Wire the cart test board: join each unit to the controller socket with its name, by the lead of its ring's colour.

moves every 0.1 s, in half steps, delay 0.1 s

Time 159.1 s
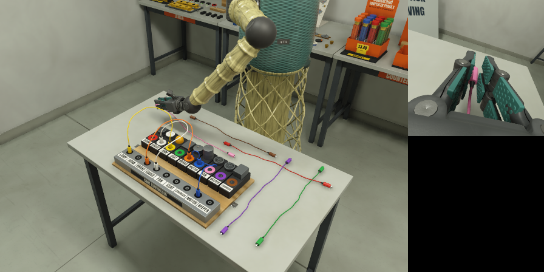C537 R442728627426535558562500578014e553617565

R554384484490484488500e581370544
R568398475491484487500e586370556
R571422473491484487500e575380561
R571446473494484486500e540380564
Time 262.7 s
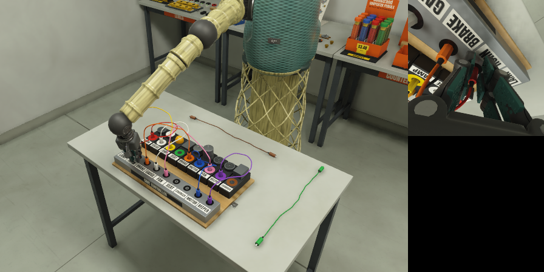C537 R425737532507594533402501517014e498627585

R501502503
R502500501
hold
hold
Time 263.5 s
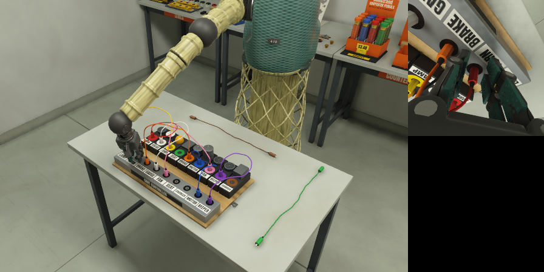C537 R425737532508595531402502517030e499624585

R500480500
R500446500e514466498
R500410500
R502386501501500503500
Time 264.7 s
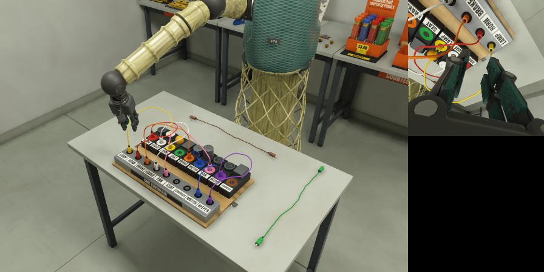C537 R425696533506595532402501517030e506597588

hold
hold
hold
hold
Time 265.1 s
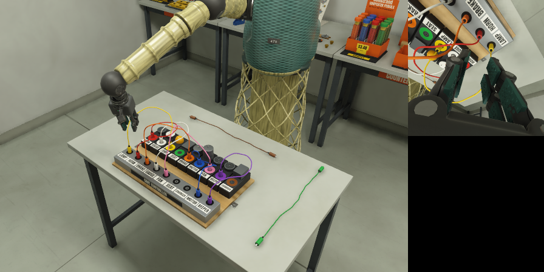C537 R425696533506595532402501517030e506598588

R500502500
hold
hold
hold
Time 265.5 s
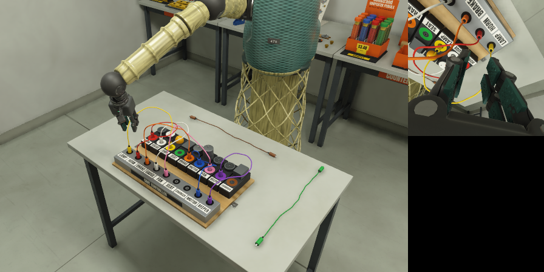C537 R425696533506595532402501517030e506598588

B500500501
B500500509
B500500524
R506498496 B500500541
R510498494 B500500554
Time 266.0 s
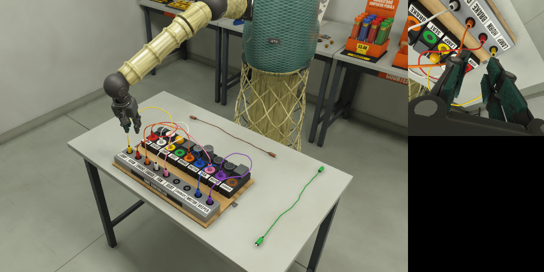C537 R430696528506595532401501514030e510598585

B500500563
R504498500 B500500566
R502498501 B500500563
B500500556
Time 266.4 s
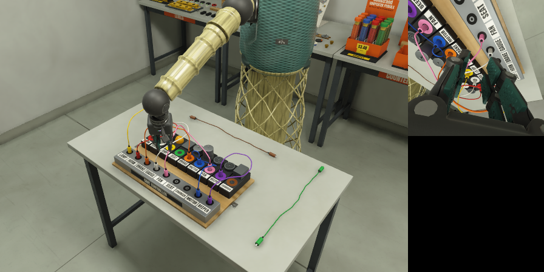C537 R466696499499595532400501496030e534598570

R497500501 B500500544
B500500528
R496498504
R493498505
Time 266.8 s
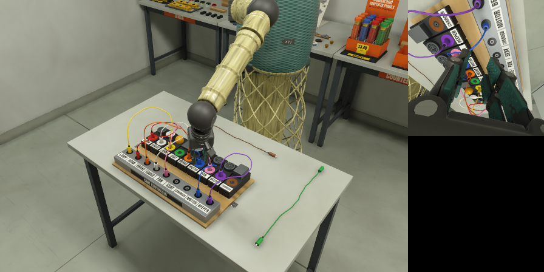C537 R496696483495594532402500483030e553598563

hold
R500500500
hold
hold
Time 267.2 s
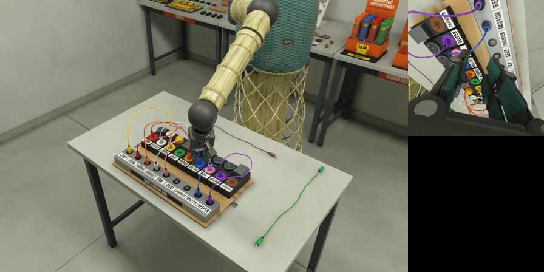C537 R495696483495595532402501482030e553598563

hold
hold
hold
hold
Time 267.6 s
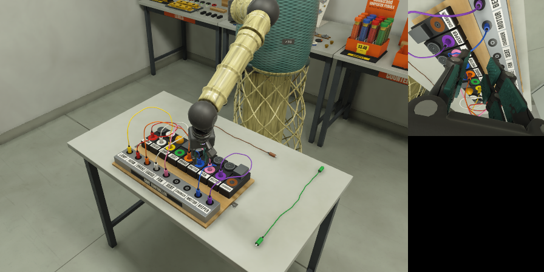C537 R495696483495595532402501483030e553598563

R503480526496490500500
R502462555492478498500
R506462583487466496500
R510478601483458494500
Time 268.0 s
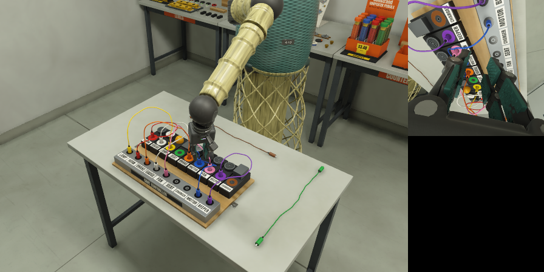C537 R495693488493596529403501475030e557589566

R508490606483454494500
R503494602484450492512
R500494600484448488500
R501492598485448486500
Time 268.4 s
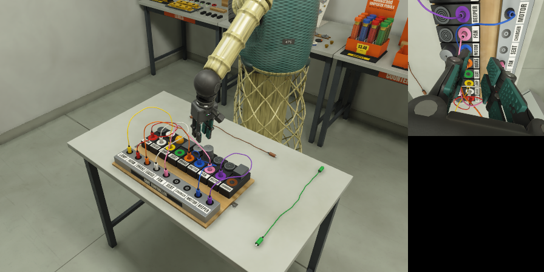C537 R496690511491599513418500443033e563564580

R501492597486448484500
R501492592488448483500
R500494591490446479500
R498494590493446479500
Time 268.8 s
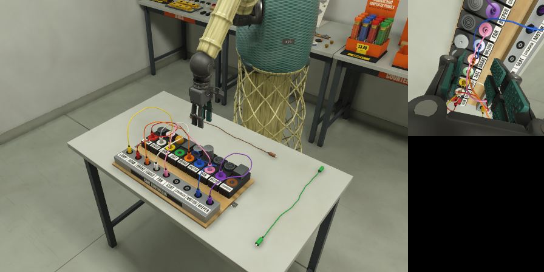C537 R496689532500600499446500416042e544542596

R496494589495446478500
R495494587495444478500
R494494584498444477500
R492494585501444476500
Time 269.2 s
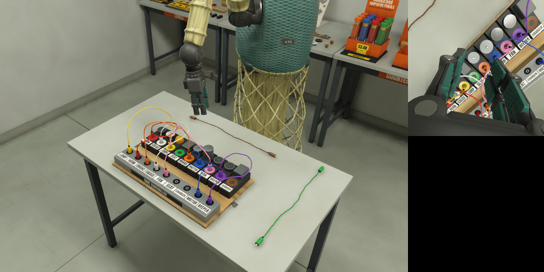C537 R496688551517598497485500401042e514532614

R490496584505444476500
R488496583507442477500
R487496581509442478500
R487496581511442477500
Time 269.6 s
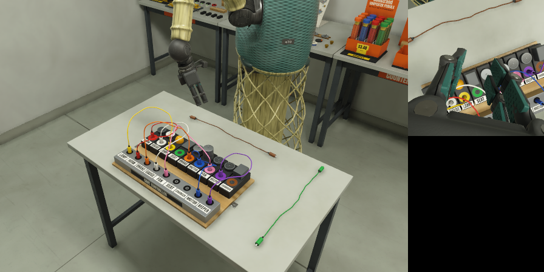C537 R494687569533594509528500404042e492532627

R486498578515442478500e450522515
R484498577518442482500e464522505
R485500575519442485500e480518490
R488502574520442486500e491518478
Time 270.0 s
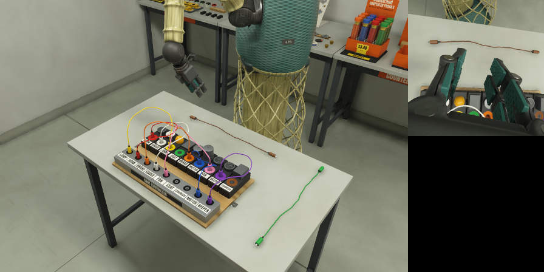C537 R491687587539586533566499425042e480536633

R488508574524440487500e501520462
R489516573525440490500e511522450
R489524568526442493500e522526437
R490534566527442495500e533530425
